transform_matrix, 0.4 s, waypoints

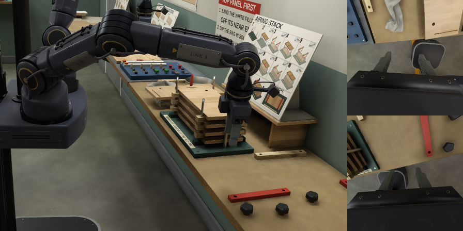R 581 -431 160, 2 18 -98, -4 -98 -18, 50. L 400 390 228, 0 0 -100, 0 -100 0, 66. Base. Camera 246 -1433 606, 16 92 -36, 99 -14 8
right matrix: 0.999 -0.038 0.016 0.581 -0.040 -0.983 0.177 -0.431 0.009 -0.177 -0.984 0.160; gripper: 0.050
left matrix: 1.000 -0.001 0.005 0.400 -0.001 -1.000 0.001 0.390 0.005 -0.001 -1.000 0.228; gripper: 0.066
base: 0.000 0.000 0.000

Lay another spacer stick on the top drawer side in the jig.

right matrix: 0.999 -0.038 0.013 0.582 -0.040 -0.984 0.175 -0.430 0.006 -0.175 -0.985 0.160
left matrix: 1.000 -0.001 0.003 0.402 -0.001 -1.000 -0.001 0.391 0.003 0.001 -1.000 0.227
base: 0.092 0.023 0.150
